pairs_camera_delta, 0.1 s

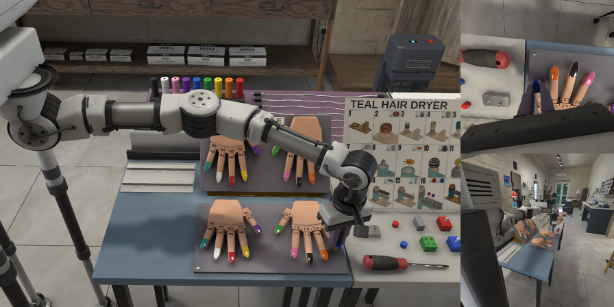R 255 205 957, -2 77 64, -95 19 -25, 12. Base. Camera 1665, 2 -77 -64

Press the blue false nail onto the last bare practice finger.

position x=-1 y=+1 z=+2 rotation rx=-0.4 ry=-0.6 rz=-0.1 grip=-12
